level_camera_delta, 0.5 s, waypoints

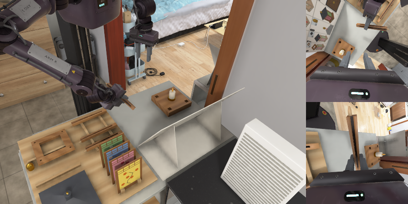R -105 702 789, 41 67 62, 63 -70 33, 15. L -18 508 851, 0 100 -1, -89 0 46, 40. Base. Camera 814, 3 67 74, 100 -4 0

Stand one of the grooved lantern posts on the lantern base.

R552476535559543547485 L498508496501501500500 B500500500
